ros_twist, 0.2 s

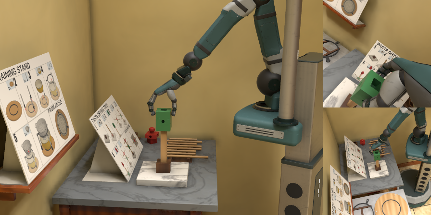R 412 251 277, -5 11 -99, 92 40 -1, 66, tips 15 6 124, 21 87 125, 4 87 125. Base. Camera -518 1695 754, 53 -81 -26, -84 -54 0

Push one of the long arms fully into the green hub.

twist: {linear: {x: 0.001, y: -0.007, z: 0.082}, angular: {x: 0.00, y: 0.00, z: 0.00}}
gripper: {position: 0.066}
thumb: {thumb_x: 0.000, thumb_y: 0.000, thumb_z: 0.000}
index: {index_x: 0.000, index_y: 0.000, index_z: 0.000}
middle: {middle_x: 0.000, middle_y: 0.000, middle_z: 0.000}
cmd_vel: {linear: {x: 0.000, y: 0.000}, angular: {z: 0.00}}
